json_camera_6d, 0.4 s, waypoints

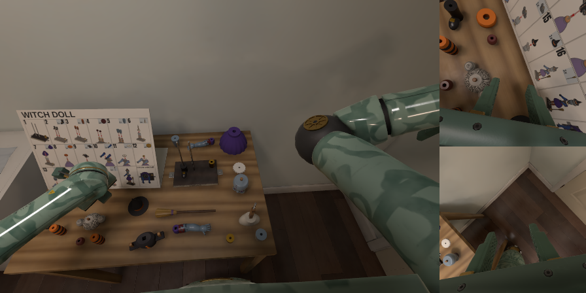R 458 -14 399, 16 35 92, 89 35 -29, 52. L -392 153 626, -42 35 84, 51 -68 53, 42. Base. Head -3 52. Camera 680, 0 -61 -79
{"right": {"position": [0.458, -0.014, 0.399], "rotation": [0.426, -0.869, 0.252, 0.890, 0.353, -0.288], "gripper": 0.052}, "left": {"position": [-0.392, 0.153, 0.626], "rotation": [-0.754, -0.647, -0.110, 0.505, -0.680, 0.532], "gripper": 0.042}, "base": [0.000, 0.000, 0.000], "head": [-0.057, 0.908]}

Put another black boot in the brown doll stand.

{"right": {"position": [0.458, -0.014, 0.399], "rotation": [0.426, -0.869, 0.252, 0.890, 0.353, -0.289], "gripper": 0.052}, "left": {"position": [-0.514, 0.183, 0.606], "rotation": [-0.802, -0.418, -0.428, 0.051, -0.761, 0.647], "gripper": 0.042}, "base": [0.000, 0.000, 0.000], "head": [-0.058, 0.908]}
